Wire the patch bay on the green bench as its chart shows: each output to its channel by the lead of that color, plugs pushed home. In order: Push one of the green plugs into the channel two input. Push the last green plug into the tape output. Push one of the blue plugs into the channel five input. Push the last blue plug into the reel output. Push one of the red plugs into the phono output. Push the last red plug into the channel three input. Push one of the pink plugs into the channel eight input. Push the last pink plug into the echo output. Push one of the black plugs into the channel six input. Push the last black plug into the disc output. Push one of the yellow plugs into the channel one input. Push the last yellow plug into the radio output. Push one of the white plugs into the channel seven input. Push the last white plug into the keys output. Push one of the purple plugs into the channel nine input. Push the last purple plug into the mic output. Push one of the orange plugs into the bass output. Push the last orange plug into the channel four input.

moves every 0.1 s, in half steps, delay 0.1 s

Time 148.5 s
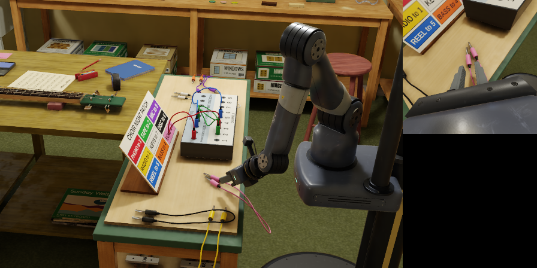C530 R525735593448564556573500568024e568615573

hold
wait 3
R494500509
R486504515500502500500
R476508523500504500500
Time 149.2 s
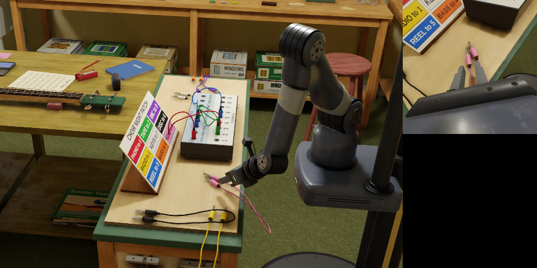C530 R524736594447564556573500569024e568615573

R471514526500506500500
R477520525
R486524517500502502500
R492522508
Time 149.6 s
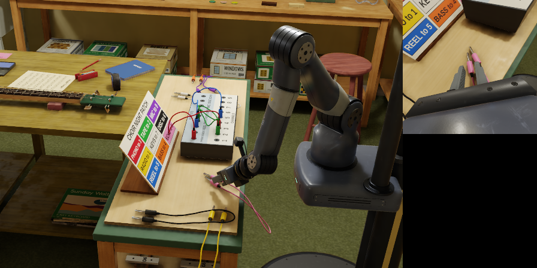C530 R519739598450564558575500566024e562618575

R497516503500500500500
R501510502
R501504502
hold
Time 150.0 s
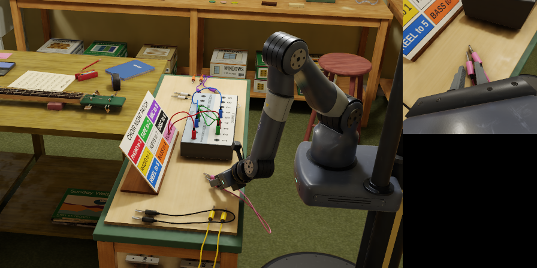C530 R517743599450564558575500566024e558622574

hold
R501500502500500500476
hold
hold
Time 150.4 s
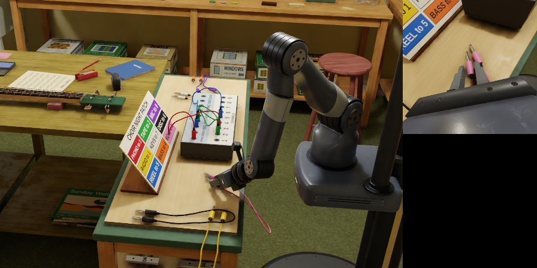C530 R517743599450564558575500566022e558622574

hold
hold
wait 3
R500486502
R500468502
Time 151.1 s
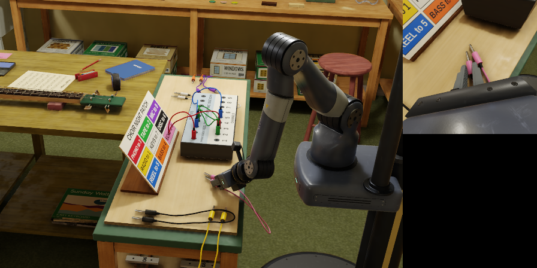C530 R517742599450564558575500566013e559621574

R501442504498502501500
R502420507495504503500
R503398511491508502500
R502384517487512503500
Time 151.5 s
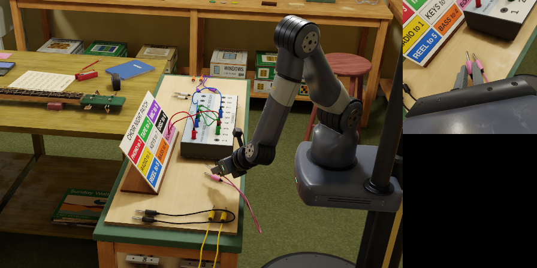C530 R517726600451566557577503563013e571608584

R503382528482518506500
R504382536477522509500
R505388548470528511500
R506396561464532512500
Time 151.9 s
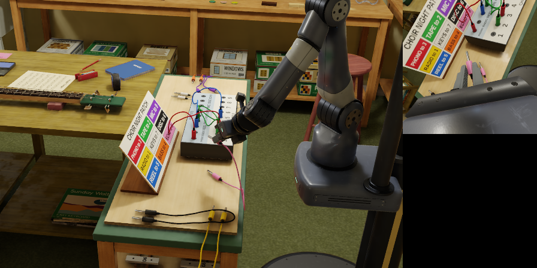C530 R518700608456573552586518548013e594594604

R507410572462536511500
R508418584460538513500
R510436595460538513500
R511448606459538515500
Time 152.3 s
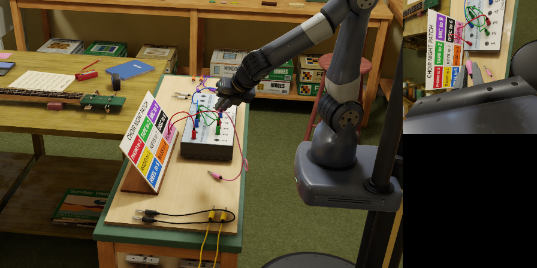C530 R520683625461584539592536515013e615592614

R513462612462538513500
R513472614464536512500
R512484618465534510500
R512492618465532510500
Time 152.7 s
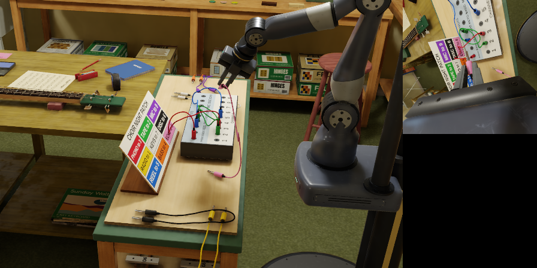C530 R522677650461589524588544479013e619592612

R512502618465534510500
R514510619465534510500
R512518618465534510500
R512526616464534512500
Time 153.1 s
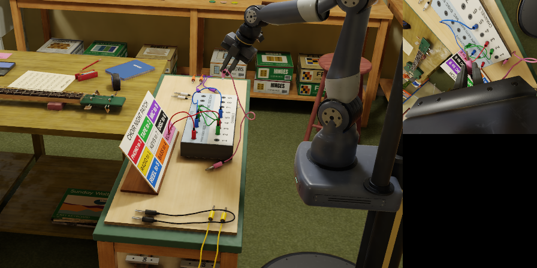C530 R525678675458590509575540447013e608592619

R513536614462536511500
R512542610462536511500
R511550608460536513500
R512558600460538513500
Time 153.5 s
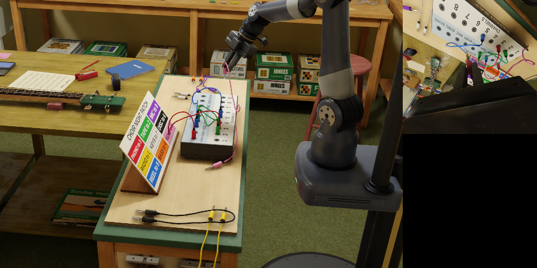C530 R527687700450587494554526420013e597597640

R510570591462538513500
R508574578464534512500
R507576564469528509500
R505574545478520507500
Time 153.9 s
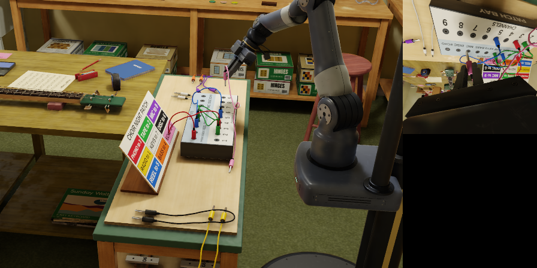C530 R529703718441579485530504405013e592609662

R504558524488514505500
R503544511493508502500
R501524502
R500512500
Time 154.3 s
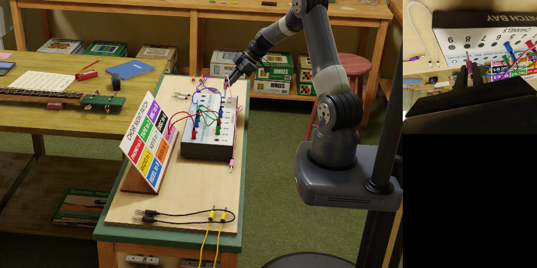C530 R529713721438577483524498403013e591615670

hold
hold
hold
hold
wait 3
